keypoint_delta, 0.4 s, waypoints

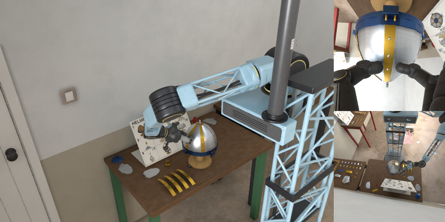R 67 969 1421, 72 50 49, -56 0 83, 24, tips 0 -25 158, 30 121 160, 0 23 160, -30 117 164. Base. Camera 1200, -3 49 87, 100 6 0

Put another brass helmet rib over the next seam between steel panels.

R477479482501501498494504504t500500500i500503497m500500500r500508494
